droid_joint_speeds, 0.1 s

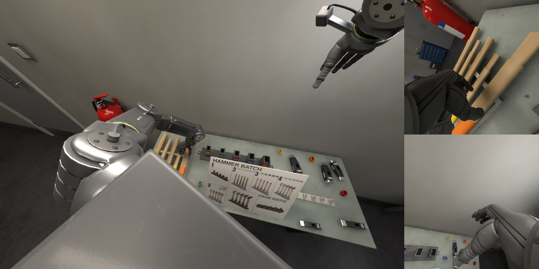R joints 117 16 -96 86 81 -81 71, 569 7 627, 0 0 -100, 100 0 0, 81, tips 13 -10 103, 18 89 104, 3 90 105, -11 90 102, -24 88 86. L joints 45 46 -95 69 68 -80 142, 339 366 70, -26 -27 -93, 44 -89 14, 26, tips 13 -12 105, 13 -66 105, 5 -36 63, -8 -34 56, -18 -33 50. Torso joints 895. Base. Head 39 55. Camera 110 47 833, 44 36 -82, 63 -78 0

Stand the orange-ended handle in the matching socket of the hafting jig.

[0.00, 0.00, 0.00, 0.00, 0.00, 0.00, 0.00, 0.00, 0.000, 0.000, 0.000, 0.000, 0.000, 0.000, 0.000, 0.000, 0.000, 0.000, 0.000, 0.000, 0.000, 0.000, 0.000, -0.08, -0.18, -0.01, -0.24, -0.07, 0.12, 0.03, 0.67, 0.000, 0.000, 0.000, 0.000, 0.000, 0.000, 0.000, 0.000, 0.000, 0.000, 0.000, 0.000, 0.000, 0.000, 0.000, 0.000, 0.000, 0.000, 0.00, 0.00, 0.00]
